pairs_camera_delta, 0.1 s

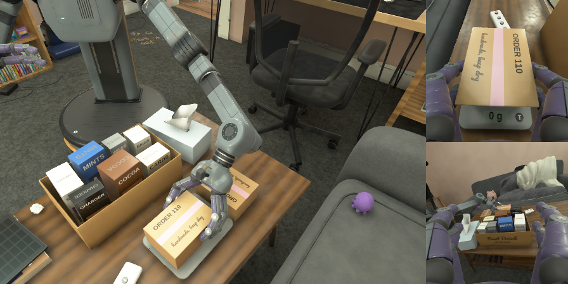R -560 -186 769, 85 42 -31, -52 73 -45, 151, tips 22 -87 176, 22 87 176, -22 87 176, -22 -87 176. L -64 213 761, -48 87 7, -76 -46 46, 115, tips 22 69 177, 22 -66 176, -22 -66 176, -22 68 176. Camera 755, 2 -72 -70

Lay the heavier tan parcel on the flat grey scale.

R: position x=+0 y=-1 z=+0 | L: position x=+0 y=-2 z=-2 rotation rx=-0.2 ry=-0.1 rz=+0.1 grip=-15 thumb thumb_x=+0 thumb_y=-6 thumb_z=+1 index index_x=+0 index_y=+15 index_z=+1 middle middle_x=+0 middle_y=+16 middle_z=+1 ring ring_x=+0 ring_y=-19 ring_z=+1
